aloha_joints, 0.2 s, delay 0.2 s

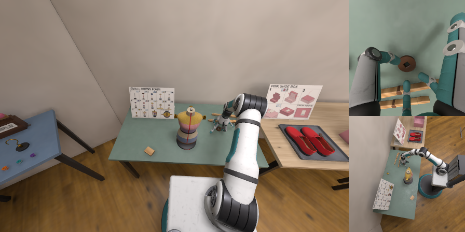R joints 18 60 78 0 41 -37, 656 -192 36, 1 0 -100, 94 33 1, 55, tips 0 -35 137, 113 -37 129, 21 29 137, -21 29 137, -110 -36 131. Torso joints 674. Base. Camera 21 189 897, 65 3 -76, 5 -100 0
[0.314, 1.045, 1.369, 0.005, 0.721, -0.653, 0.35, 0.000, -0.035, 0.137, 0.113, -0.037, 0.129, 0.021, 0.029, 0.137, -0.021, 0.029, 0.137, -0.110, -0.036, 0.131, 0.674, 0.000, 0.000, 0.000]

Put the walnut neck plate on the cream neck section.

[0.314, 1.092, 1.345, 0.005, 0.696, -0.654, 0.35, 0.000, -0.036, 0.137, 0.113, -0.037, 0.129, 0.021, 0.029, 0.137, -0.021, 0.029, 0.137, -0.114, -0.037, 0.128, 0.674, 0.000, 0.000, 0.000]
